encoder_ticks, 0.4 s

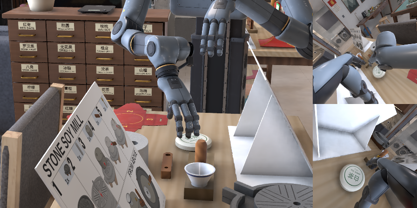R joints 37 12 -45 80 28 -61 11, 612 58 56, -1 -1 -100, 75 67 -1, 96, tips 16 -25 116, 30 118 116, 6 119 117, -19 119 114. L joints 27 36 -36 138 20 -108 58, 477 106 253, 0 0 -100, -100 0 0, 96, tips 17 13 122, 29 -106 123, 6 -107 125, -18 -107 121. Torso joints 683. Base. Camera 1903 437 555, -90 -31 -31, -33 94 1
2472,2181,1540,2957,2368,1357,2170,96,16,-25,116,30,118,116,6,119,117,-19,119,114,2356,2461,1641,3619,2274,824,2709,96,17,13,122,29,-106,123,6,-107,125,-18,-107,121,683,0,0,2048

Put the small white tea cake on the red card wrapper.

2547,2190,1459,2900,2469,1414,2140,96,17,-26,116,31,118,116,6,119,117,-19,119,114,2357,2461,1642,3619,2275,823,2709,96,17,13,122,29,-106,123,6,-107,125,-18,-107,121,682,0,0,2048
